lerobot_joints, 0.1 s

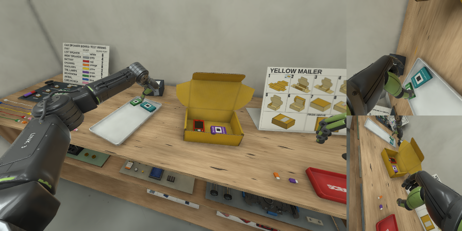R joints 90 83 -61 118 107 -68 -14, 412 -293 220, 20 3 -98, 64 75 16, 37, tips 16 21 125, 20 72 125, 4 72 125, -12 73 122, -27 75 109. L joints 87 40 -81 64 59 -59 -2, 695 342 92, 16 44 -88, -92 38 2, 51, tips 15 -1 124, 15 -92 125, 6 -43 74, -10 -40 66, -22 -39 60. Torso joints 303. Base. Head 16 39. Camera 104 24 483, 75 22 -63, 28 -96 0
{"right_j1.pos": 89.8, "right_j2.pos": 83.4, "right_j3.pos": -61.4, "right_j4.pos": 117.7, "right_j5.pos": 107.0, "right_j6.pos": -68.3, "right_j7.pos": -14.0, "right_grip.pos": 38, "right_thumb_x.pos": 15.6, "right_thumb_y.pos": 20.7, "right_thumb_z.pos": 124.8, "right_index_x.pos": 20.5, "right_index_y.pos": 72.3, "right_index_z.pos": 125.4, "right_middle_x.pos": 3.8, "right_middle_y.pos": 72.5, "right_middle_z.pos": 125.0, "right_ring_x.pos": -12.5, "right_ring_y.pos": 73.0, "right_ring_z.pos": 121.6, "right_little_x.pos": -27.3, "right_little_y.pos": 74.8, "right_little_z.pos": 109.0, "left_j1.pos": 87.1, "left_j2.pos": 40.0, "left_j3.pos": -81.3, "left_j4.pos": 64.0, "left_j5.pos": 58.6, "left_j6.pos": -59.2, "left_j7.pos": -2.4, "left_grip.pos": 53, "left_thumb_x.pos": 14.6, "left_thumb_y.pos": -1.4, "left_thumb_z.pos": 123.9, "left_index_x.pos": 15.0, "left_index_y.pos": -91.9, "left_index_z.pos": 124.9, "left_middle_x.pos": 6.3, "left_middle_y.pos": -43.4, "left_middle_z.pos": 74.4, "left_ring_x.pos": -9.9, "left_ring_y.pos": -40.2, "left_ring_z.pos": 66.3, "left_little_x.pos": -21.7, "left_little_y.pos": -39.0, "left_little_z.pos": 59.6, "t1.pos": 302.8, "forward.pos": 0.0, "left.pos": 0.0, "turn_left.pos": 0.0, "pan.pos": 16.5, "tilt.pos": 38.9}

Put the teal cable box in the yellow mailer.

{"right_j1.pos": 89.8, "right_j2.pos": 83.4, "right_j3.pos": -61.4, "right_j4.pos": 117.7, "right_j5.pos": 107.0, "right_j6.pos": -68.3, "right_j7.pos": -14.0, "right_grip.pos": 38, "right_thumb_x.pos": 15.6, "right_thumb_y.pos": 20.7, "right_thumb_z.pos": 124.8, "right_index_x.pos": 20.4, "right_index_y.pos": 72.3, "right_index_z.pos": 125.4, "right_middle_x.pos": 4.1, "right_middle_y.pos": 71.7, "right_middle_z.pos": 124.7, "right_ring_x.pos": -12.5, "right_ring_y.pos": 73.2, "right_ring_z.pos": 121.6, "right_little_x.pos": -27.3, "right_little_y.pos": 74.9, "right_little_z.pos": 109.0, "left_j1.pos": 85.9, "left_j2.pos": 40.3, "left_j3.pos": -81.2, "left_j4.pos": 63.7, "left_j5.pos": 58.3, "left_j6.pos": -57.6, "left_j7.pos": -3.0, "left_grip.pos": 52, "left_thumb_x.pos": 14.6, "left_thumb_y.pos": -3.9, "left_thumb_z.pos": 124.4, "left_index_x.pos": 15.0, "left_index_y.pos": -89.4, "left_index_z.pos": 125.4, "left_middle_x.pos": 6.3, "left_middle_y.pos": -43.4, "left_middle_z.pos": 74.5, "left_ring_x.pos": -9.9, "left_ring_y.pos": -40.3, "left_ring_z.pos": 66.4, "left_little_x.pos": -21.5, "left_little_y.pos": -39.0, "left_little_z.pos": 59.7, "t1.pos": 302.8, "forward.pos": 0.0, "left.pos": 0.0, "turn_left.pos": 0.0, "pan.pos": 16.4, "tilt.pos": 38.9}
